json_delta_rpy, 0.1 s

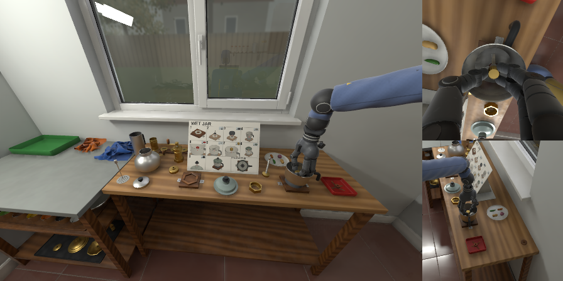R 602 -545 96, 0 0 -100, -100 7 0, 14, tips 0 -20 176, 15 18 178, -15 17 178. Base. Camera 143 -23 577, 86 -15 -49, -17 -98 0

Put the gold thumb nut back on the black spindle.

{"arm": {"position": {"x": -0.6, "y": -0.5, "z": 0.0}, "rotation": {"roll": 0.1, "pitch": 0.0, "yaw": -10.1}, "grip": 0.00}}
